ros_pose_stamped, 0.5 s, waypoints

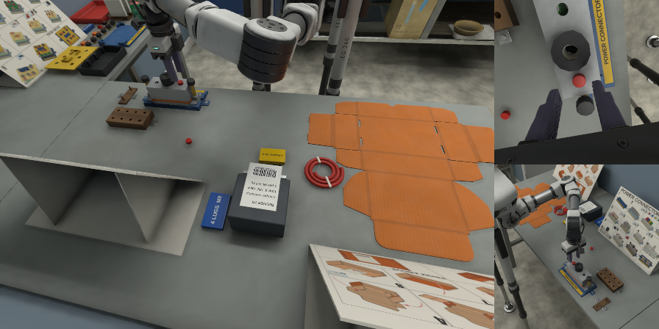R 392 -364 118, 0 0 -100, -100 3 0, 38. Base. Camera 996 -5 524, -57 -16 -81, -18 98 -7
pose: {position: {x: 0.3924, y: -0.3639, z: 0.1179}, orientation: {x: 0.698, y: -0.716, z: 0.001, w: 0.001}}
gripper: {position: 0.0376}
base: {forward: 0.0000, left: 0.0000, turn_left: 0.000}

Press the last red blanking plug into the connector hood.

pose: {position: {x: 0.5367, y: -0.2963, z: 0.1246}, orientation: {x: 0.770, y: -0.638, z: 0.001, w: -0.001}}
base: {forward: -0.0001, left: 0.0000, turn_left: 0.000}
